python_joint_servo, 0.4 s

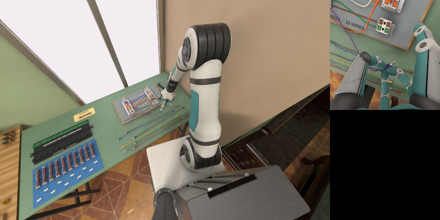R joints 6 28 121 26 32 83, 512 10 90, 5 22 -97, -35 -91 -23, 4, tips 0 -9 132, 95 -31 141, 7 9 132, -6 7 132, -89 -29 145. Torso joints 701. Base. Camera 8 167 832, 50 -16 -85, -29 -96 0
arm.servo_j([0.108, 0.485, 2.115, 0.446, 0.561, 1.443])
arm.gripper.move(0.004)
arm.move_thumb(0.000, -0.009, 0.132)
arm.move_index(0.095, -0.031, 0.141)
arm.move_middle(0.007, 0.009, 0.132)
arm.move_ring(-0.006, 0.007, 0.132)
arm.move_little(-0.089, -0.029, 0.145)
torso.move(0.701)
base.move(0.000, 0.000, 0.000)

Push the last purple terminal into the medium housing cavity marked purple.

arm.servo_j([0.066, 0.583, 1.978, 0.440, 0.768, 0.924])
arm.gripper.move(0.000)
arm.move_thumb(0.000, -0.004, 0.128)
arm.move_index(0.091, -0.030, 0.143)
arm.move_middle(0.003, 0.004, 0.128)
arm.move_ring(-0.002, 0.003, 0.128)
